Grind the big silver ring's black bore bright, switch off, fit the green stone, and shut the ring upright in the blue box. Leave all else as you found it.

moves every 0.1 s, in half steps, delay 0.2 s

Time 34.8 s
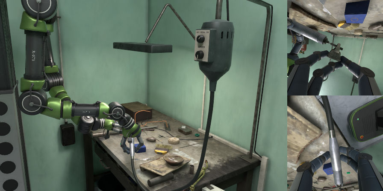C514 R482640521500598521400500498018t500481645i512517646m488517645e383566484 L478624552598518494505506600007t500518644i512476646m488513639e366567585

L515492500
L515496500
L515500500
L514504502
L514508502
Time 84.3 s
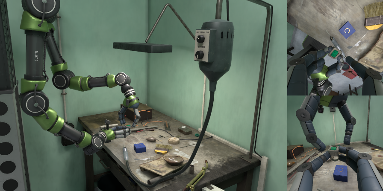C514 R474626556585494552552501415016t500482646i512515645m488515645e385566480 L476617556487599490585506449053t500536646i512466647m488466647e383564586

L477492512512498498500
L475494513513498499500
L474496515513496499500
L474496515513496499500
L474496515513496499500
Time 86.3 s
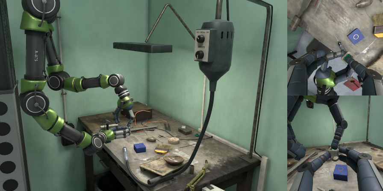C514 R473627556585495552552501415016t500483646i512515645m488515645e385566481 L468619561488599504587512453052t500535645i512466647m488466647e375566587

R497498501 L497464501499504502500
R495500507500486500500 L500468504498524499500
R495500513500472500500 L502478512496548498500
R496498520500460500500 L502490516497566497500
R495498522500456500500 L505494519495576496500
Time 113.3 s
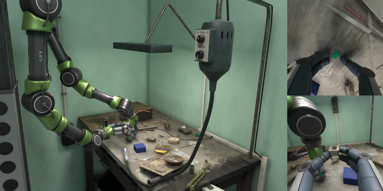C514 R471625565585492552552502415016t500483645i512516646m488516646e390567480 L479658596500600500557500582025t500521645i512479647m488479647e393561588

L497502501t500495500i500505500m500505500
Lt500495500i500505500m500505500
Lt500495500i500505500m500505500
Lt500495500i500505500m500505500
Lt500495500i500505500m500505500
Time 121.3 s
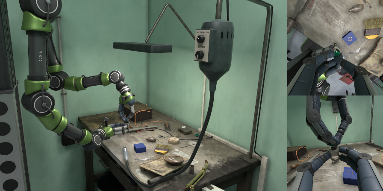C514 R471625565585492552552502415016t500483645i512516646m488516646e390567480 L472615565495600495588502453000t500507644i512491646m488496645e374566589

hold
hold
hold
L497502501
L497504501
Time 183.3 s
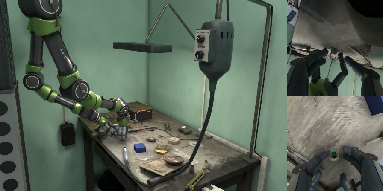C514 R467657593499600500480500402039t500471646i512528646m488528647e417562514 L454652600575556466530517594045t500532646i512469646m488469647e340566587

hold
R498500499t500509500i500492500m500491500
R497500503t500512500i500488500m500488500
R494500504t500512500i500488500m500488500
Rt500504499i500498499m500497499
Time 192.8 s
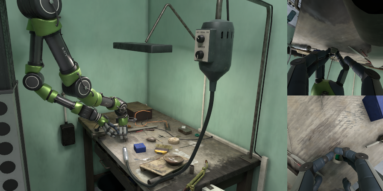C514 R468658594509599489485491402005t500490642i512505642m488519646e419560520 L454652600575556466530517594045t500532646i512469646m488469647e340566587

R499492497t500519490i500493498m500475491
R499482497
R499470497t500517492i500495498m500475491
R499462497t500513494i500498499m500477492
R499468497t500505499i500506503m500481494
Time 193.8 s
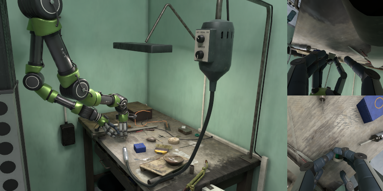C514 R468652594508599489485490402007t500489644i512506643m488519648e417561516 L454652600575556466530517594045t500532646i512469646m488469647e340566587

R498494499t500505498i500501500m500492497 L494492499
R498488499t500509497i500497499m500490497 L485482504
R498478499t500510495i500496498m500490496 L474468511
R499470497t500510496m500489496 L463456515
R499462497503502503500i500497499m500487496 L465446522499498502500
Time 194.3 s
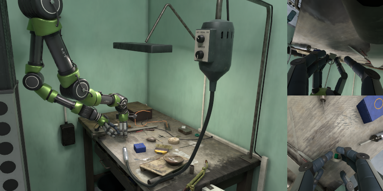C514 R468651594508599489485490402009t500488644i512510645m488518647e416562516 L453651601575556466530517594045t500532646i512469646m488469647e337565586

R505452493514506517500 L489448532498492510500
R510440491529510534500m500486495 L520452541496486520500
R515426489540510543500m500485495 L541454546493484527500
R518418488547510548500t500508497i500499500 L549448549491482531500
R519414486549510549500 L542438548487482531500
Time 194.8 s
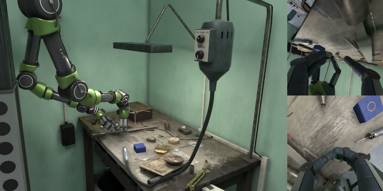C514 R469642594497600497483497402006t500489643i512506643m488519648e417563511 L451642607573560469524520595045t500532646i512469646m488469647e334564583

R519410486551510548500t500509497 L537426546482482527500
R517406486552508546500m500484495 L528412540474486521500
R514404482555508545500 L521400533467488516500
R512402481555506545500 L516390520463492510500
R511400479556506543500 L513386505459496504500
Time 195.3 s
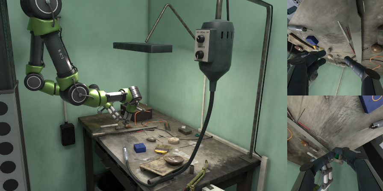C514 R472625592467589531473523406006t500490644i512506643m488519648e419564505 L459628617565569469508535593045t500532646i512469646m488469647e344566585

R509398478556506543500 L513388490457500499500
R509398473556506541500 L511390479455504494500
R508398471556506541500 L510392465454506491500
R507400468557504540500 L508396456455508489500
R508402466557504540500 L508400445455510487500
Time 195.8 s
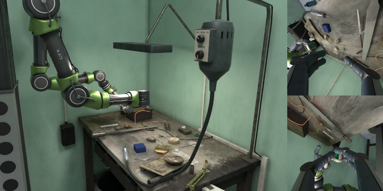C514 R474604589447558562459546421006t500490644i512506643m488519648e421564500 L462606616565559451505560580045t500532646i512469646m488469647e350567587

R508404462558504538500 L507404438455512487500
R507408457557506540500 L505408432455514489500
R507418457554506536500 L502412429455516489500
R505442467538504527500 L498414423454516491500
Rt500507496i500501500m500485494 L496422427457516493500
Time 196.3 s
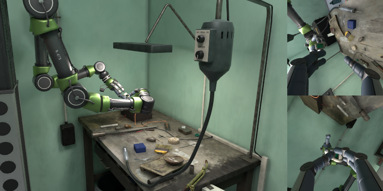C514 R475584582439515578442559444006t500490644i512506643m488519648e421564497 L464587604564536432515581557045t500532646i512469646m488469647e352567588

L497444446469512496500
L497468472
hold
Rt500509497i500499500m500485495
L498500499498500499500
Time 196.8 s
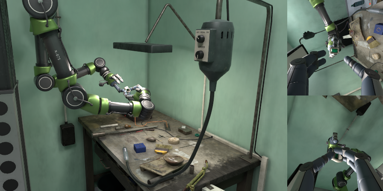C514 R476578579440499580436560452006t500489643i512506643m488519648e421564497 L463574593559517421522590537045t500532646i512469646m488469647e353567589

L498500499
hold
hold
R498502499 L498502499
R498512499e502514501 L498512499e502514501
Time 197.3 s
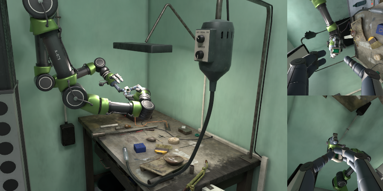C514 R476578579439499580436560452006t500489644i512505643m488519648e421564497 L463574593559516421523591536045t500532646i512469646m488469647e353567589

R498526499e502530501 L498528499e502530501
R498544499e502546501 L496546498e502546501
R498558499e504552502 L498560499e500554500
R498566499e506554502 L498566499e498556499
R498564499e506554502 L498564499e500556500
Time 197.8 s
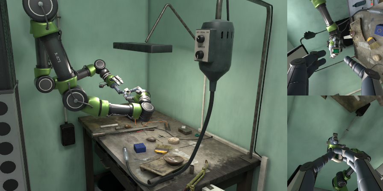C514 R476583579439499580436560452006t500489644i512505643m488519648e421570497 L463579593559516421523591536045t500532646i512469646m488469647e353573588

R498558499e504554502 L498558499e500556500
R498554499e502554501 L498554499e502556501
R498554499e502556501 L498554499e502556501
R498554499e502556501 L498554499e502556501
R498556499e502556501 L498556499e502556501
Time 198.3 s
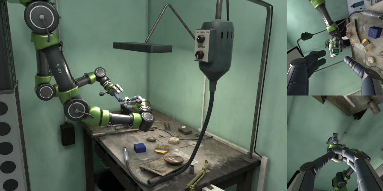C514 R476596579439499580436560452006t500489644i512505643m488519648e422581497 L463591593559516421523591536045t500532646i512469646m488469647e353584588

R498552499e502556501 L498552499e502556501
R498552499e502556501 L498554499e502556501
R498552499e502556501 L498552499e502556501
R498550499e500556500 L498550499e502556501
R498540499e498556499 L498540499e504556502
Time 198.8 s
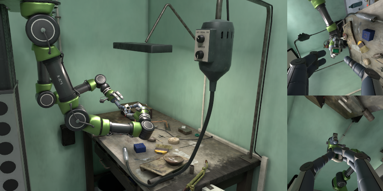C514 R476607579439499580436560452006t500489644i512505643m488519648e421592497 L463602593559516421523591536045t500532646i512469646m488469647e353595588

R498526499e498540499 L498526499e504540502
hold
hold
R496500498
hold
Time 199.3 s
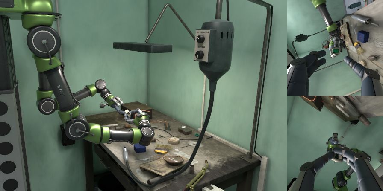C514 R476613579439499580436560452006t500489644i512505643m488519648e421599497 L463609593559516421523591536045t500532646i512469646m488469647e353603589

hold
hold
L508502486500504504500
L517504475499508506500
L526506465498512510500
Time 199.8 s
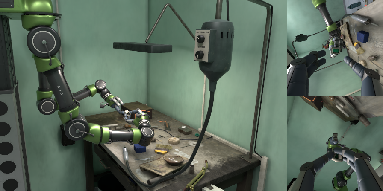C514 R476613579439499580436560452006t500489644i512505643m488519648e421599497 L463609593559516421523591536045t500532646i512469646m488469647e353603589

L528508464498514510500
L525508467
L519506471498506504500
L514506473
L511504479
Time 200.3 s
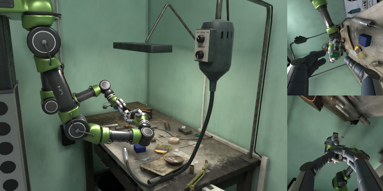C514 R476613579439499580436560452006t500489644i512505643m488519648e421599497 L468611587552519417520592533045t500532646i512469646m488469647e359603592

L507502483
hold
hold
hold
hold
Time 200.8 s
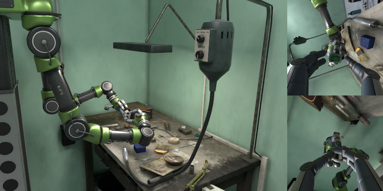C514 R476613579439499580436560452006t500489644i512505643m488519648e421599497 L470611583552518416520592532045t500532646i512469646m488469647e360603592

L500500500499500502500t500492500i500508500m500509500
L500500500497500501500t500498500i500501500m500502500
Lt500492498i500505499m500506499
Lt500495500i500504500m500505500
hold
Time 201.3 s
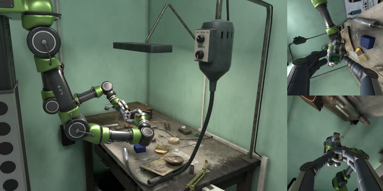C514 R476613579439499580436560452006t500489644i512505643m488519648e421599497 L471612583552518416519593532037t500528646i512472646m488474647e360603592

Lt500502501i500504501m500504500
Li500504501m500499500
Lt500495499i500502500m500503499
Lt500487496i500506497m500509497
Lt500483494i500510496m500513496
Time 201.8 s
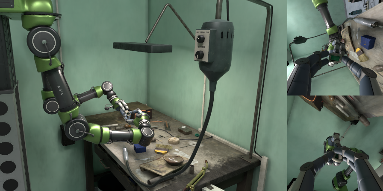C514 R476613579439499580436560452006t500489644i512505643m488519648e421599497 L471611583552518416519593531032t500526646i512477647m488477647e360603592

Lt500488496i500508497m500510497
Li500509498m500511497
hold
hold
Rt500504498m500492497
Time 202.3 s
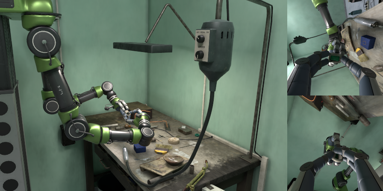C514 R476613579439499580436560452006t500489644i512505643m488519648e421599497 L471612583552518416519593531028t500522645i512477646m488478646e360603592

R499500497t500501500m500499500
Rt500498500i500502500m500501500
Rt500497500i500503500m500503500
Rt500496500i500505501m500504500 Lt500488496i500510497m500512497
Rt500491500i500511501m500507499 Lt500487496
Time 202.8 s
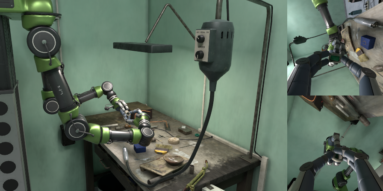C514 R476613579439499580436560452009t500488644i512506643m488521648e421599497 L471612583552518416519593531027t500522645i512478646m488478646e360603592

Rt500483501i500520503m500512499 Lm500512496
Ri500519502m500508499 Li500511497m500513496
Rt500490501i500513502m500504499
Ri500507501 Lt500486496
Lt500486495i500511496
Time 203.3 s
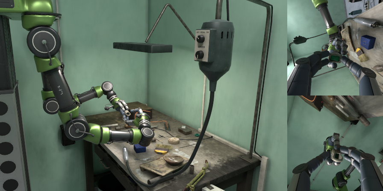C514 R476614579439499580436560452040t500471645i512526646m488531647e421599497 L471612583552518416519593531027t500522645i512478646m488478647e360603592

Lt500485495
Lm500514496
R501498498
R502498496 Li500512496m500514495
Lt500484494
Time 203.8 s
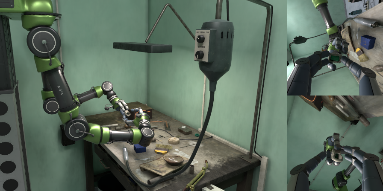C514 R476614579439499580436560452045t500469645i512530647m488531647e421599497 L471612583552518416519593531027t500522645i512478646m488478647e360603592

R502498494
R502498494
R504498491
R507500488
R513500479
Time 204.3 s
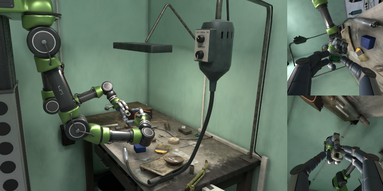C514 R476613578439499580436560452045t500469645i512530647m488531647e421599497 L471612583552518416519593531027t500522645i512478646m488478646e360603592

R521500470
R529498453 L497498523508500501500
R534496436 L494496565520502504500
R520492424 L490492605533502505500
R494486417 L486490629539502506500
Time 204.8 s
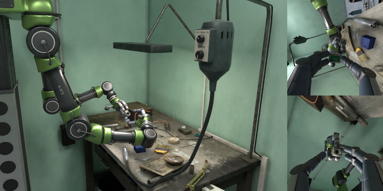C514 R481613573440499580436560452045t500469645i512530647m488531647e424599496 L470612585551519416519592533027t500522645i512478646m488478646e361603593

R466478416 L482488638543502507500
R447474414 L480486639544502508500
R441472414 L477484640544502510500
R439472413 L477482640544502510500
R441472414 L477482640543502512500
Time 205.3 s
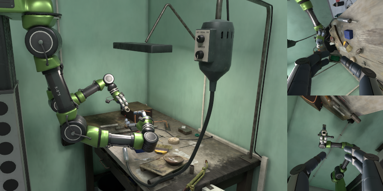C514 R478610556440499580436560452045t500469645i512530647m488531647e415601491 L468610610549543424516581556027t500522645i512478646m488478646e370601600

R441472414 L476480638543500512500
R441472414 L474478637543500512500
R441474414 L472474636543500512500
R451478427 L472472636542500514500
R468486454 L471470635541500515500
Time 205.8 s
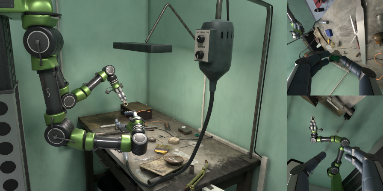C514 R466605539440499580436560452045t500469645i512530647m488531647e402603488 L463607638544566440511563577027t500522645i512478646m488478646e379598610

R483492478 L470468633539500515500
L470466633539500515500
L468466632539500515500
L466464631541500515500
L464462630540500517500
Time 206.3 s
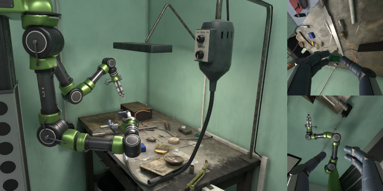C514 R461603531440499580436560452045t500469645i512530647m488531647e399603488 L457602666537584460506541591027t500522645i512478646m488478646e386593621

L463460628540500517500
L468464606532500516500
L478476567522500509500
hold
hold
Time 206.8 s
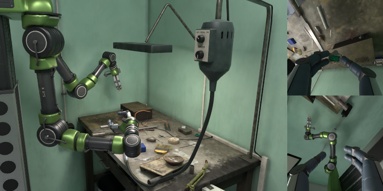C514 R461603532439499580436560452045t500469645i512530647m488531647e399603488 L451595691527595483503517598027t500522645i512478646m488478646e390588630

hold
Lt500484495i500512497m500515495
hold
hold
L501498498
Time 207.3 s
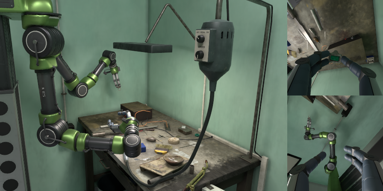C514 R461603531439499580436560452045t500469645i512530647m488531647e399603488 L450595694526596486503514599027t500522645i512478646m488478646e390588630

hold
L500498496
hold
hold
hold
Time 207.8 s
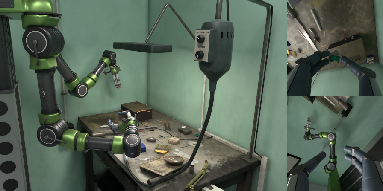C514 R461603532439499580436560452045t500469645i512530647m488531647e399603488 L450595694526596486503514599027t500522645i512478646m488478646e390588630

L498498499
B500502494
B502506484
B503510472
B505514461
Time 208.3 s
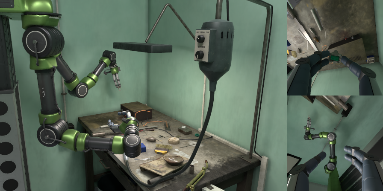C514 R461603531440499580436560453045t500469645i512530647m488531647e398603488 L452594693526596486504514599027t500522645i512478646m488478646e391588630

B506517451
B508521441
B508523433
B509525427
B510527423
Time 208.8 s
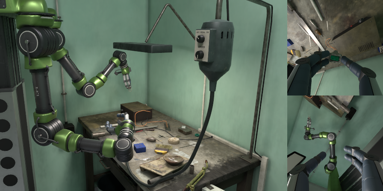C514 R459603523455499589428560464045t500469645i512530647m488531647e389603492 L477595684523596482521514597027t500522645i512478646m488478646e409588632

B511528419
B511528417
B511528418
B511528421
B510526425
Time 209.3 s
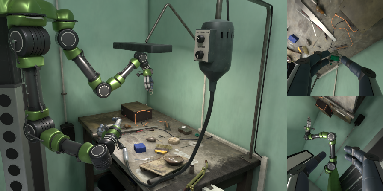C514 R453603510482499598421560486045t500469645i512530647m488531647e377603500 L517595660517596476547514587027t500522645i512478646m488478646e437588629

B509524430
B508522437
B507519445
B506515455
B504511466
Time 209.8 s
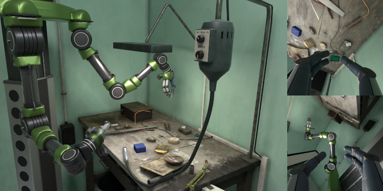C514 R446603501507499600420560506045t500469645i512530647m488531647e369603510 L544595629510596472568514572027t500522645i512478646m488478646e458588620

B502508478
B501504490
hold
hold
hold
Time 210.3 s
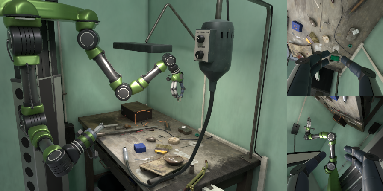C514 R442603498516499599421560514045t500469645i512530647m488531647e368603513 L552595617507596472574514566027t500522645i512478646m488478646e464588617

hold
hold
hold
R497502501 L497500501
R497510501e501512498 L497508501e500510500
